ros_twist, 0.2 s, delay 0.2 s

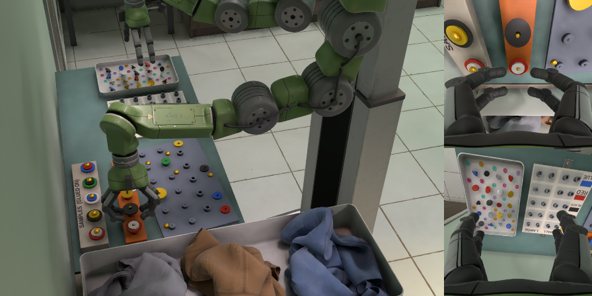R 395 -418 164, 0 0 -100, 0 100 0, 126, tips 18 -74 147, 18 74 147, -18 74 147, -18 -74 147. L 594 156 61, 5 24 -97, -98 18 -1, 35, tips 18 26 131, 18 -25 130, -18 -25 130, -18 25 130. Base. Camera 803 1208 1174, -30 -70 -65, -92 38 0

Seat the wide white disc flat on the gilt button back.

right_twist: {linear: {x: 0.000, y: -0.002, z: -0.001}, angular: {x: 0.00, y: 0.00, z: 0.00}}
right_gripper: {position: 0.126}
right_thumb: {thumb_x: 0.000, thumb_y: 0.000, thumb_z: 0.000}
right_index: {index_x: 0.000, index_y: 0.000, index_z: 0.000}
right_middle: {middle_x: 0.000, middle_y: 0.000, middle_z: 0.000}
right_ring: {ring_x: 0.000, ring_y: 0.000, ring_z: 0.000}
left_twist: {linear: {x: -0.033, y: -0.194, z: -0.020}, angular: {x: 0.19, y: -0.06, z: -0.33}}
left_gripper: {position: 0.038}
left_thumb: {thumb_x: 0.000, thumb_y: 0.000, thumb_z: 0.000}
left_index: {index_x: 0.000, index_y: 0.000, index_z: 0.000}
left_middle: {middle_x: 0.000, middle_y: 0.000, middle_z: 0.000}
left_ring: {ring_x: 0.000, ring_y: 0.000, ring_z: 0.000}
cmd_vel: {linear: {x: 0.000, y: 0.000}, angular: {z: 0.00}}
